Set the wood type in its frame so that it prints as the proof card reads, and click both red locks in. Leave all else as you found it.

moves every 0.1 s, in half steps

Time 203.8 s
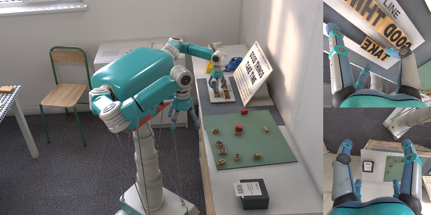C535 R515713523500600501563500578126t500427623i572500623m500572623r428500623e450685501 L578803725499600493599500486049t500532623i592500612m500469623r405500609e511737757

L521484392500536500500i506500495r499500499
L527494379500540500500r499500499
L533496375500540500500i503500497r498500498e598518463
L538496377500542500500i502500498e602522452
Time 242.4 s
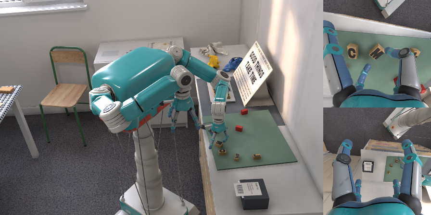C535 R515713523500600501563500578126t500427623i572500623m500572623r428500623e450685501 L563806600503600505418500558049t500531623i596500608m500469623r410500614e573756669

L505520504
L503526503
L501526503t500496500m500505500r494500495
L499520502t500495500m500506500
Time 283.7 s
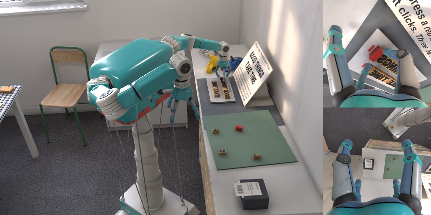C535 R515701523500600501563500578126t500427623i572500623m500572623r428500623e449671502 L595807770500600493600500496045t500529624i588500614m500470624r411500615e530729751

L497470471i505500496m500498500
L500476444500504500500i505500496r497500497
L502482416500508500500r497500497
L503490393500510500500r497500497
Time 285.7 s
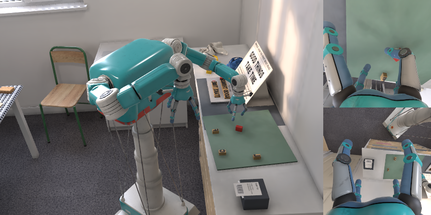C535 R515701523500600501563500578126t500427623i572500623m500572623r428500623e449671502 L596802647497600494591500458049t500531623i596500609m500468624r409500613e560749712

L499506404498510499500
L499508435498506499500
L499508461498504499500r496500497
L499504482
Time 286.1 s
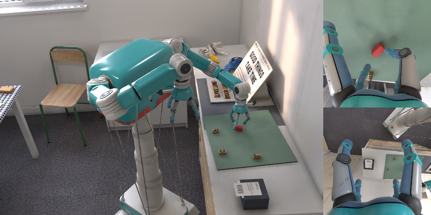C535 R515701523500600501563500578126t500427623i572500623m500572623r428500623e449671502 L596805631497600493588500453049t500531623i596500609m500468624r410500614e564752699

hold
Lr497500497
Lr497500497
Lr497500497
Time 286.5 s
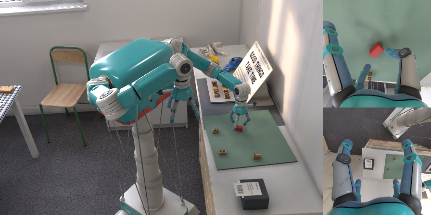C535 R515701523500600501563500578126t500427623i572500623m500572623r428500623e449671502 L596805631497600493588499453049t500531623i596500609m500468624r407500612e564752698

Lr498500498
L497500501
L497510501
L499520502501500503500r496500496
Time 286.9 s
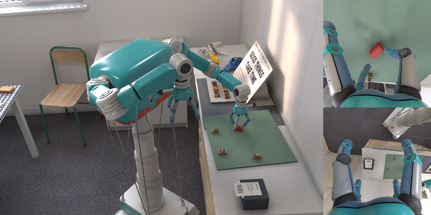C535 R515701523500600501563500578126t500427623i572500623m500572623r428500623e449671502 L596807631497600493588500453049t500531623i596500609m500468624r408500613e563752698

L499524502
L497524501t500496500m500505499
L497518501t500495500m500506499
L499510502
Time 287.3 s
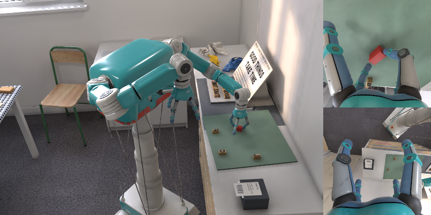C535 R515701523500600501563500578126t500427623i572500623m500572623r428500623e449671502 L596812631496600494588501453042t500527623i596500609m500472623r408500612e562754697

Lt500495500m500505500
Lt500495500m500504500
Lt500495500m500504500
Lt500499500m500501500
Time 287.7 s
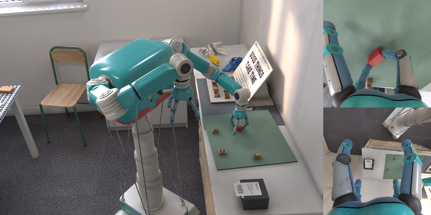C535 R515701523500600501563500578126t500427623i572500623m500572623r428500623e449671502 L596812631496600494588501453035t500523624i596500609m500475623r408500612e562754697

L499486502t500499499i498500502m500504499r497500498
L500474500i497500503r498500498
L500464500t500497499i496500504m500505499r499500499
L499460502500498500500i497500502
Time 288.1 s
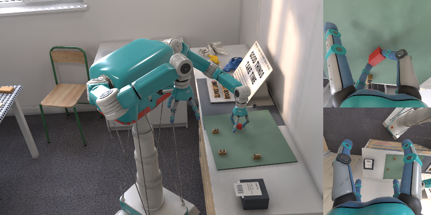C535 R515701523500600501563500578126t500427623i572500623m500572623r428500623e449671502 L596807631496600493588501453035t500524623i593500612m500475623r407500611e563753698

L499466502t500496499i499500500r503500502
L498476499i499500500e500500500
Li499500501r503500502
hold
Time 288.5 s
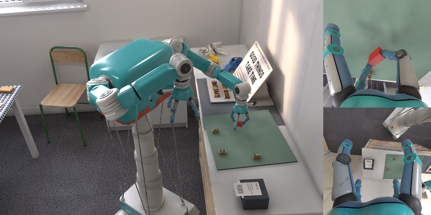C535 R515701523500600501563500578126t500427623i572500623m500572623r428500623e449671502 L596804631496600493589501454035t500523623i591500612m500475624r410500613e564752698

L499496502
hold
L498494504
L496486516
L494476534499496497500
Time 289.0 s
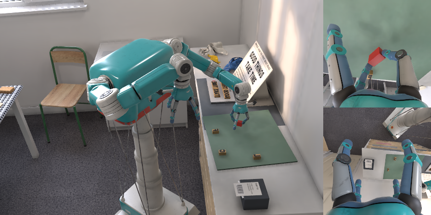C535 R515701523500600501563500578126t500427623i572500623m500572623r428500623e449671502 L596803632496600493589501454035t500523623i590500613m500475624r410500613e564752699

L491476563497492497500
L486484592497492497500
L482490616500490496500
L480494630500486496500
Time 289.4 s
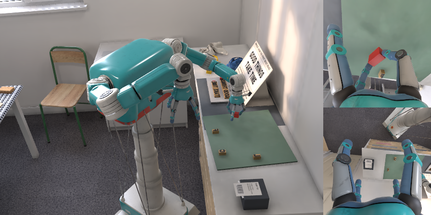C535 R515701523500600501563500578126t500427623i572500623m500572623r428500623e449671502 L594799651499600492591497460035t500523623i590500613m500475624r410500613e558747718

L480496637498486495500e432460612
L480496637498486495500e424454605
L480498637500486496500e420448593
L480498637500488496500e417446580
